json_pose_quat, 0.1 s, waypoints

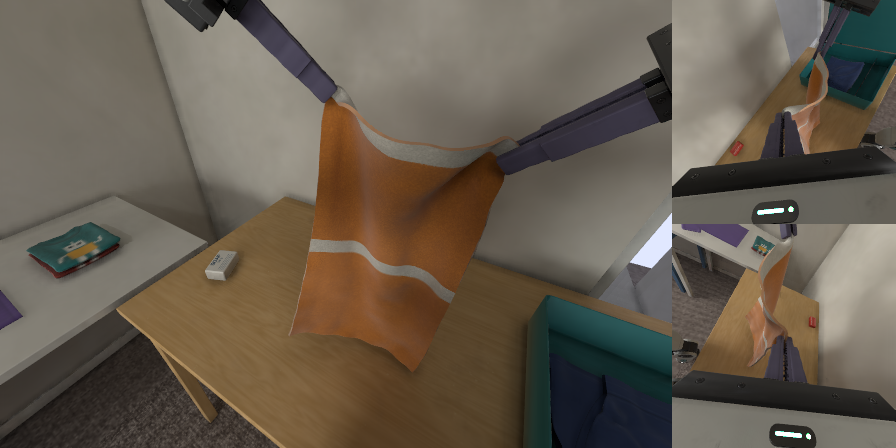R 492 -101 1234, 35 65 -68, 94 -21 28, 3. L 502 126 1298, 41 -59 -70, -89 -43 -16, 4. Base. Head 14 36. Camera 155 22 1354, 79 20 -58, 25 -97 0
{"right": {"position": [0.492, -0.101, 1.234], "rotation": [0.135, -0.681, -0.612, -0.378], "gripper": 0.003}, "left": {"position": [0.502, 0.126, 1.298], "rotation": [0.139, 0.764, -0.515, 0.363], "gripper": 0.004}, "base": [0.000, 0.000, 0.000], "head": [0.248, 0.621]}

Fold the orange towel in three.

{"right": {"position": [0.487, -0.114, 1.257], "rotation": [0.132, -0.670, -0.640, -0.353], "gripper": 0.005}, "left": {"position": [0.494, 0.120, 1.302], "rotation": [0.147, 0.725, -0.571, 0.356]}, "head": [0.247, 0.620]}
